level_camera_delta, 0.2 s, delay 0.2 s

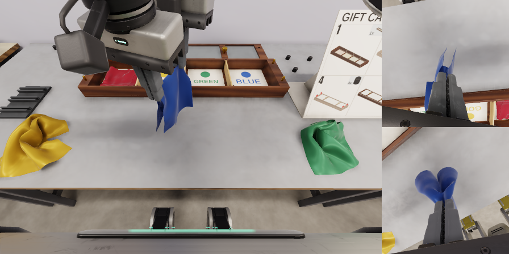R -24 185 304, -4 100 -9, 93 0 -37, 2. L -64 185 205, 4 99 10, -93 0 37, 2. Base. Head 0 55. Camera 408, 0 82 57, 100 0 0

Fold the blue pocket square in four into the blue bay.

R571505519499525501499 L549505530500525500498 B500500500
